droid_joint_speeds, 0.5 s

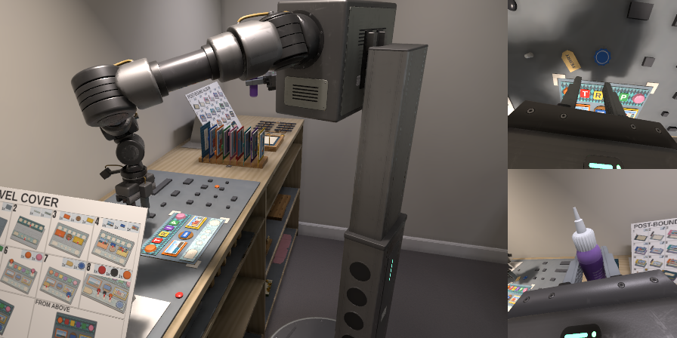R joints 42 72 -71 123 13 -13 -115, 555 -279 1215, 81 57 -14, 57 -82 0, 32. L joints 67 57 -99 99 -64 -16 -38, 430 416 935, 0 0 -100, 22 -97 0, 40. Torso joints 931. Base. Camera -383 982 1467, 54 -75 -38, -81 -59 0

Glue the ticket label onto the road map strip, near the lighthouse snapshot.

[0.00, 0.00, 0.00, 0.00, 0.00, 0.00, 0.01, 1.00, -0.04, 0.12, 0.08, -0.20, 0.02, 0.12, 0.87, 0.64, -0.002, 0.000, 0.000, 0.000]
